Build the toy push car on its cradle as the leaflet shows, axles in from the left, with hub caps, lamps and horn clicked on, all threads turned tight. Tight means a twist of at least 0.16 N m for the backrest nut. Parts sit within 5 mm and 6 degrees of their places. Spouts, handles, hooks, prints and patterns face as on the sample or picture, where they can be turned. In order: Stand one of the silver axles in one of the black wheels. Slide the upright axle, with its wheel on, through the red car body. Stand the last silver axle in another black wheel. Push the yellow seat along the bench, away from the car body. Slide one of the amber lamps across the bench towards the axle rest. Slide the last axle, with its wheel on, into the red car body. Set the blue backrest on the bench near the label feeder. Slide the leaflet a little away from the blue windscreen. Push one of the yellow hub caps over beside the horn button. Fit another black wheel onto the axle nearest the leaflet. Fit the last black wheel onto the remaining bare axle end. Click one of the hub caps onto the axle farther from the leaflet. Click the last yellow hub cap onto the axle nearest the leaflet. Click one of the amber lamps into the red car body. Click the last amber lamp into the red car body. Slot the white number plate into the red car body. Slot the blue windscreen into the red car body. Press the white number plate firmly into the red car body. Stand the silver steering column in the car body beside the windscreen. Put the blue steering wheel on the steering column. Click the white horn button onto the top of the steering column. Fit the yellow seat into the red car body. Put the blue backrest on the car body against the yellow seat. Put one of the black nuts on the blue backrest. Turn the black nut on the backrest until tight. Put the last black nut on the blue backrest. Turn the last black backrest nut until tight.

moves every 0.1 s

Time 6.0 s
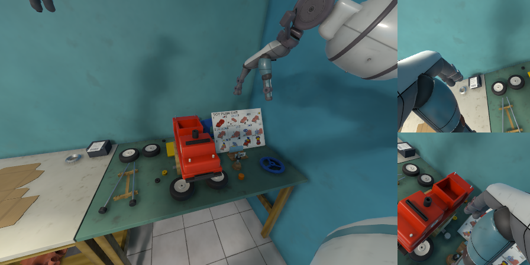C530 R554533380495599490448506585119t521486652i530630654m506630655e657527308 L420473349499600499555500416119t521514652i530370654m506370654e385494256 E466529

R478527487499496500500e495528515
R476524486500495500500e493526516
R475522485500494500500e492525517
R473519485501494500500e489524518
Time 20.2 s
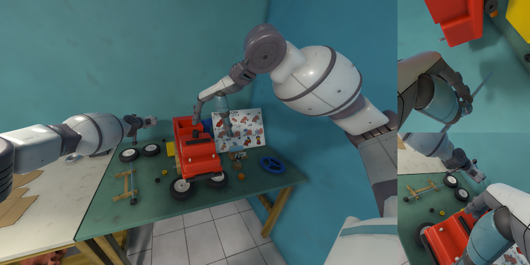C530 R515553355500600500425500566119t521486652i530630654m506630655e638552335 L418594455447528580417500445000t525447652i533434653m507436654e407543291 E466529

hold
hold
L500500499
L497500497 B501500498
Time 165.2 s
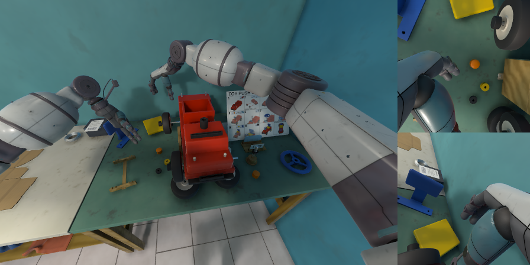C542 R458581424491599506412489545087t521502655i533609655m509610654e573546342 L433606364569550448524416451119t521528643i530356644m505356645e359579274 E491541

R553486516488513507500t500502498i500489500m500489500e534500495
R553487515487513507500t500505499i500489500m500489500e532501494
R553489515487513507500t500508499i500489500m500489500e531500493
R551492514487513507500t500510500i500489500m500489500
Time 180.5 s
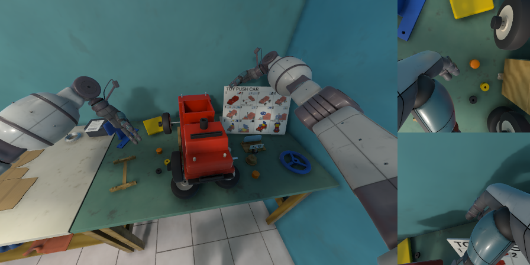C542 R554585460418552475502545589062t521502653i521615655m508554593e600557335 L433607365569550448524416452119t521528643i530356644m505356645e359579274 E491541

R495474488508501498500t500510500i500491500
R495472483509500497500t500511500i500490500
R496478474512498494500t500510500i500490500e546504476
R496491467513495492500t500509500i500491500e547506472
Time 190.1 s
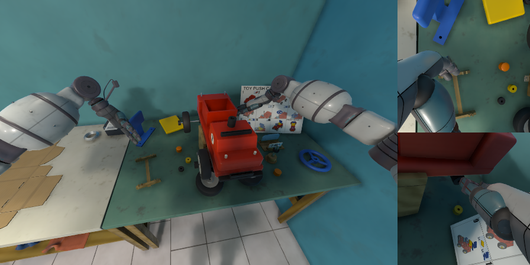C542 R586625419510599490422514561036t574627592i538677620m506689625e642569306 L433607365569550448524416451119t521528643i530356644m505356645e360579274 E491541

R502522495500495495500t498501500
R500510498t498501500e499499501
hold
R500500500t499500500
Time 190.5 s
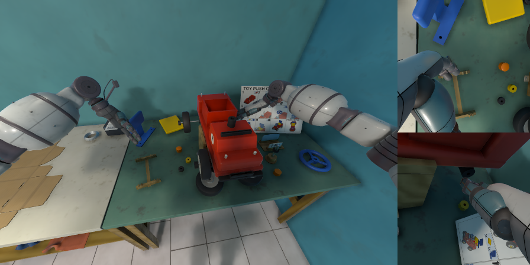C542 R587629418514599490421517558035t573628592i538677620m506689625e642570306 L433607365569550448524416451119t521528643i530356644m505356645e360579274 E491541

hold
R500501500
R498509497
R496520493
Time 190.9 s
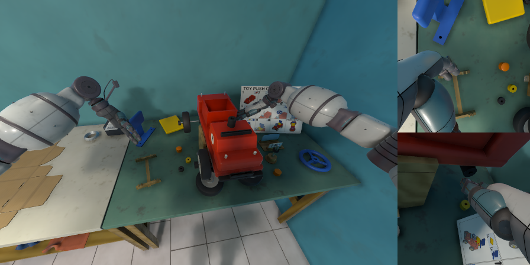C542 R586632417514599490421517559035t573628592i538677620m506689625e642570305 L433607365569550448524416451119t521528643i530356644m505356645e360579274 E491541

R495528489
R495530489
R498527492
R500522495
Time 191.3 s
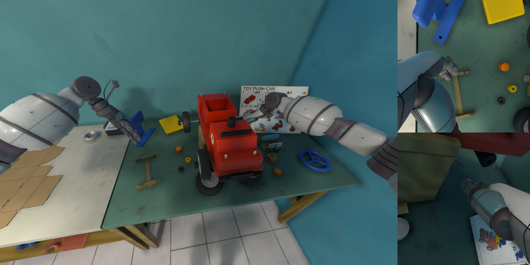C542 R585643414514599490421517559035t573628592i538677620m506689625e643575303 L433607365569550448524416451119t521528643i530356644m505356645e360579274 E491541

R501515498
R501510499
R500507500
R500507500
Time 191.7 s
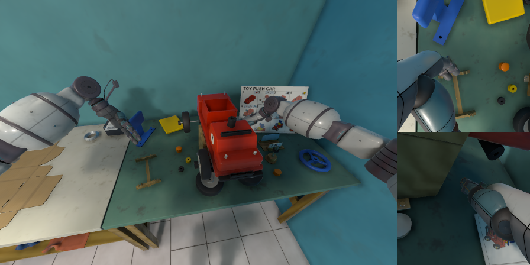C542 R585648413514599490421517559035t573628592i538677620m506689625e643577302 L433607365569550448524416451119t521528643i530356644m505356645e360579274 E491541

R500506500
R500505500e500498502
Rm500500501
Rm500500501
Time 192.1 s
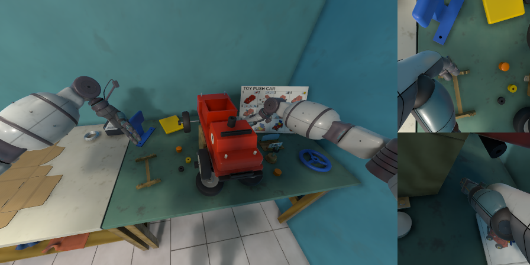C542 R585649413513599491421516559036t573628592i538677620m506691623e643577302 L433607365569550448524416451119t521528643i530356644m505356645e360579274 E491541

R500502500m500498503
Rm500497504
hold
Rm500496504
R501503499
R502505498m500496504
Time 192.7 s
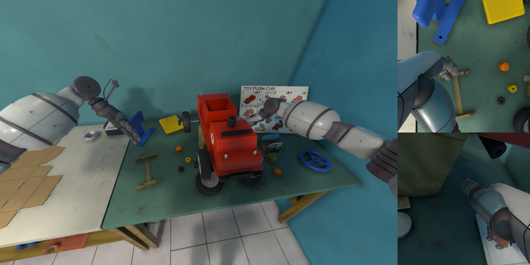C542 R585649413513599491421515559036t573628592i538677620m506691624e643577302 L433607365569550448524416451119t521528643i530356644m505356645e360579274 E491541

R504505495
R506505492m501496505
R508505490
R508504490m501495506
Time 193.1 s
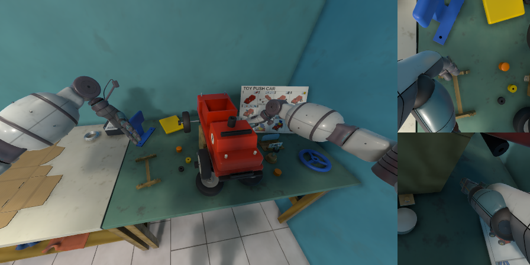C542 R587650411512599492421514559037t573628592i538677620m506692622e645577299 L433607365569550448524416451119t521528643i530356644m505356645e360579274 E491541

R505503493m501494508
Rm501493508
Rm501493508
Rm500494507
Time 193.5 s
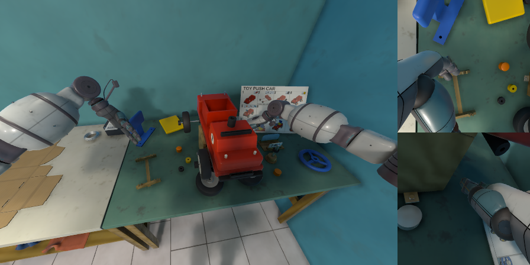C542 R588650409512599492421514559036t573628592i538677620m507690625e647577298 L433607365569550448524416451119t521528643i530356644m505356645e360579274 E491541

Rm500494507
hold
R502504498
R506504491
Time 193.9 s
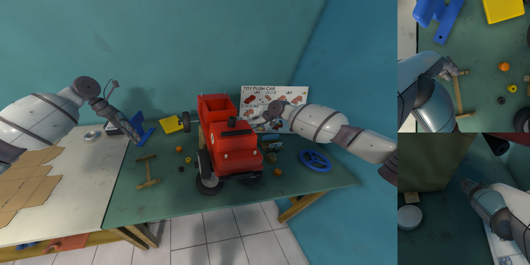C542 R588649409511599492420514559036t573628592i538677620m506690625e647576298 L433607365569550448524416451119t521528643i530356644m505356645e360579274 E491541

R511504483
R515504477
R518504473
R518504472m501494506
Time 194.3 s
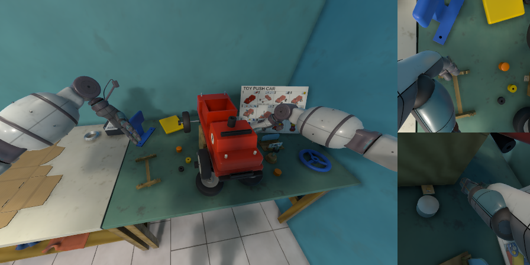C542 R594650400512599493421514559036t573628592i538677620m506691625e653574290 L433607365569550448524416451119t521528643i530356644m505356645e360579274 E491541

R518504472
R517503473m501494507
R517503473m501494507
R515503477e511489486
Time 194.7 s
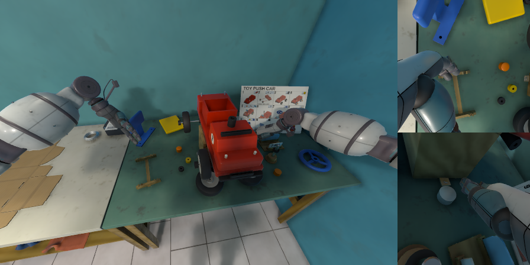C542 R599650390512599493421514559036t573628592i538677620m506690625e661571280 L433607365569550448524416451119t521528643i530356644m505356645e360579274 E491541

R512504482m502493507
R507504490
R503504495
hold
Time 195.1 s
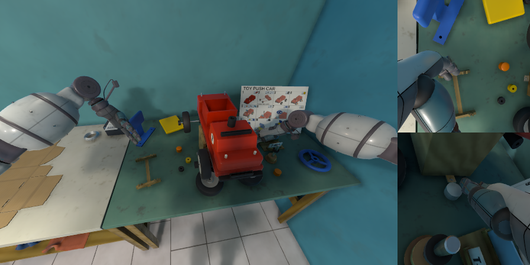C542 R602650386512599493421514559035t573628592i538677620m507689626e664568277 L433607365569550448524416451119t521528643i530356644m505356645e360579274 E491541

hold
hold
R500494500
R499484502497499498500
